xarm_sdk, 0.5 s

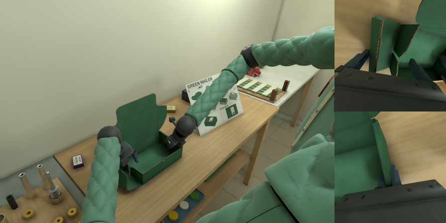R 670 -177 23, 44 -10 -89, -21 -98 0, 9. L 723 92 59, -5 -24 -97, -20 -95 25, 110. Base. Camera 211 551 770, 47 -71 -53, -83 -56 2
right.set_servo_cartesian([669.7, -176.7, 22.8, 179.7, -27.0, -11.7])
right.set_gripper_position(71)
left.set_servo_cartesian([723.4, 91.9, 59.1, 165.8, 0.1, -11.7])
left.set_gripper_position(850)
base.move(0.0, 0.0, 0.0)

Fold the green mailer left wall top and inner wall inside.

right.set_servo_cartesian([671.0, -176.8, 20.9, 180.1, -28.0, -11.5])
right.set_gripper_position(57)
left.set_servo_cartesian([724.7, 94.9, 88.3, 163.0, -0.1, -11.7])
left.set_gripper_position(719)
base.move(-0.1, -0.1, 0.0)
